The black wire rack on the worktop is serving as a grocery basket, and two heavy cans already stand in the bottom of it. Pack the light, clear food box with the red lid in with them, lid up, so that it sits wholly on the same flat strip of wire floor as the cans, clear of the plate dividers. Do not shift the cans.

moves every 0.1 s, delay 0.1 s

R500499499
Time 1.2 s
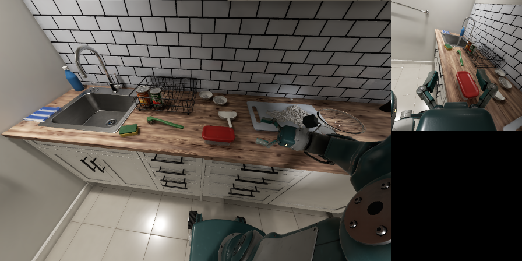C546 R551575321410508543539466586070

B500502500
B500509500
B500518499
R497498500 B501528499
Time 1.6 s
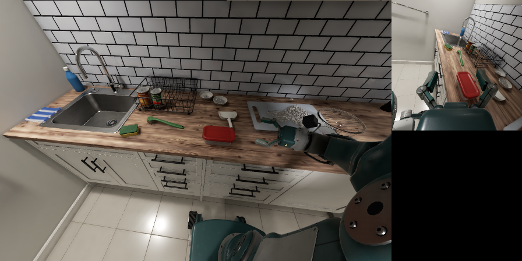C546 R551575321410507543539467586070

B501537499
B501545498
B501551498
B501556498
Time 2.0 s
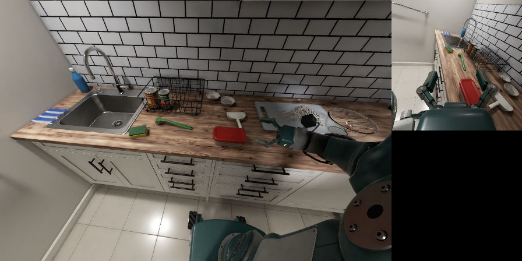C546 R550575321410508543539467586070

B501561498
B501565498
B502568498
B502570497
